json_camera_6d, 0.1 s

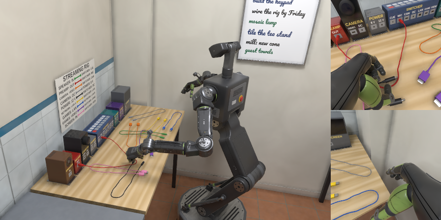R 171 -128 2320, -43 89 13, -52 -36 78, 96, tips 15 -12 123, 21 106 124, 4 106 125, -13 107 122, -28 104 102. L -176 285 1721, 7 61 79, 98 12 -18, 12, tips 17 -28 106, 17 -66 108, 6 -43 74, -10 -40 66, -21 -39 60. Base. Camera 1826, 4 -91 -42
{"right": {"position": [0.171, -0.128, 2.320], "rotation": [-0.740, -0.270, -0.615, -0.516, -0.358, 0.778], "gripper": 0.096, "thumb": [0.015, -0.012, 0.123], "index": [0.021, 0.106, 0.124], "middle": [0.004, 0.106, 0.125], "ring": [-0.013, 0.107, 0.122], "little": [-0.028, 0.104, 0.102]}, "left": {"position": [-0.176, 0.285, 1.721], "rotation": [0.203, -0.783, 0.588, 0.977, 0.122, -0.175], "gripper": 0.012, "thumb": [0.017, -0.028, 0.106], "index": [0.017, -0.066, 0.108], "middle": [0.006, -0.043, 0.074], "ring": [-0.010, -0.040, 0.066], "little": [-0.021, -0.039, 0.060]}, "base": [0.000, 0.000, 0.000]}

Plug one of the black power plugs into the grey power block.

{"right": {"position": [0.171, -0.127, 2.320], "rotation": [-0.740, -0.271, -0.615, -0.516, -0.358, 0.778], "gripper": 0.096, "thumb": [0.015, -0.012, 0.123], "index": [0.021, 0.106, 0.124], "middle": [0.004, 0.106, 0.125], "ring": [-0.013, 0.107, 0.122], "little": [-0.028, 0.104, 0.102]}, "left": {"position": [-0.186, 0.295, 1.732], "rotation": [0.210, -0.782, 0.587, 0.975, 0.125, -0.182], "gripper": 0.012, "thumb": [0.017, -0.027, 0.107], "index": [0.017, -0.067, 0.108], "middle": [0.006, -0.043, 0.074], "ring": [-0.010, -0.040, 0.066], "little": [-0.021, -0.039, 0.060]}, "base": [0.000, 0.000, 0.000]}
